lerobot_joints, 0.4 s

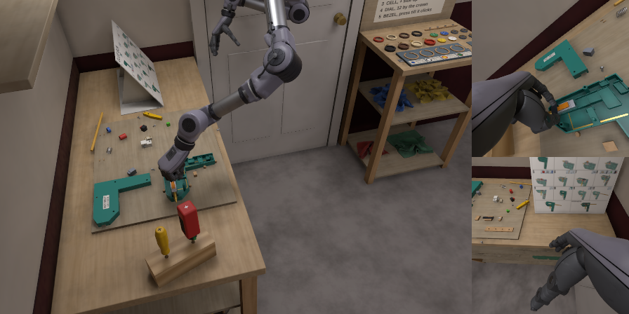R joints -29 1 136 -157 91 -165, 222 -64 1049, -37 43 -82, 92 6 -39, 96, tips 15 -12 123, 26 105 124, 5 106 125, -16 106 122, -40 102 103. L joints -30 57 85 29 -33 49, 314 657 943, -10 0 -100, -84 -53 8, 7, tips 16 -30 124, 22 -60 126, 5 -45 63, -12 -43 56, -28 -40 51. Torso joints 730. Base. Camera -9 1506 1846, 10 -73 -68, -99 -10 -4
{"right_j1.pos": -28.8, "right_j2.pos": 1.3, "right_j3.pos": 136.3, "right_j4.pos": -156.7, "right_j5.pos": 90.8, "right_j6.pos": -165.2, "right_grip.pos": 100, "right_thumb_x.pos": 15.0, "right_thumb_y.pos": -12.0, "right_thumb_z.pos": 123.1, "right_index_x.pos": 25.9, "right_index_y.pos": 105.4, "right_index_z.pos": 124.4, "right_middle_x.pos": 5.0, "right_middle_y.pos": 106.3, "right_middle_z.pos": 125.3, "right_ring_x.pos": -16.1, "right_ring_y.pos": 106.2, "right_ring_z.pos": 121.7, "right_little_x.pos": -39.7, "right_little_y.pos": 102.0, "right_little_z.pos": 103.2, "left_j1.pos": -29.9, "left_j2.pos": 57.5, "left_j3.pos": 85.3, "left_j4.pos": 28.9, "left_j5.pos": -33.3, "left_j6.pos": 49.1, "left_grip.pos": 8, "left_thumb_x.pos": 16.1, "left_thumb_y.pos": -30.1, "left_thumb_z.pos": 124.0, "left_index_x.pos": 21.6, "left_index_y.pos": -60.0, "left_index_z.pos": 125.5, "left_middle_x.pos": 5.0, "left_middle_y.pos": -44.8, "left_middle_z.pos": 62.8, "left_ring_x.pos": -11.8, "left_ring_y.pos": -43.2, "left_ring_z.pos": 55.9, "left_little_x.pos": -27.7, "left_little_y.pos": -40.2, "left_little_z.pos": 51.0, "t1.pos": 730.5, "forward.pos": 0.0, "left.pos": 0.0, "turn_left.pos": 0.0}

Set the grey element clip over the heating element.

{"right_j1.pos": -28.8, "right_j2.pos": 1.4, "right_j3.pos": 136.3, "right_j4.pos": -156.6, "right_j5.pos": 90.8, "right_j6.pos": -165.1, "right_grip.pos": 100, "right_thumb_x.pos": 15.0, "right_thumb_y.pos": -12.0, "right_thumb_z.pos": 123.1, "right_index_x.pos": 25.9, "right_index_y.pos": 105.4, "right_index_z.pos": 124.4, "right_middle_x.pos": 5.0, "right_middle_y.pos": 106.3, "right_middle_z.pos": 125.3, "right_ring_x.pos": -16.1, "right_ring_y.pos": 106.2, "right_ring_z.pos": 121.8, "right_little_x.pos": -39.7, "right_little_y.pos": 102.0, "right_little_z.pos": 103.2, "left_j1.pos": -27.5, "left_j2.pos": 51.2, "left_j3.pos": 81.2, "left_j4.pos": 14.2, "left_j5.pos": -27.5, "left_j6.pos": 62.0, "left_grip.pos": 0, "left_thumb_x.pos": 22.6, "left_thumb_y.pos": -64.4, "left_thumb_z.pos": 108.6, "left_index_x.pos": 18.6, "left_index_y.pos": -26.4, "left_index_z.pos": 106.9, "left_middle_x.pos": 5.0, "left_middle_y.pos": -44.8, "left_middle_z.pos": 62.7, "left_ring_x.pos": -11.6, "left_ring_y.pos": -42.4, "left_ring_z.pos": 55.7, "left_little_x.pos": -27.5, "left_little_y.pos": -40.3, "left_little_z.pos": 50.9, "t1.pos": 730.5, "forward.pos": 0.0, "left.pos": 0.0, "turn_left.pos": 0.0}
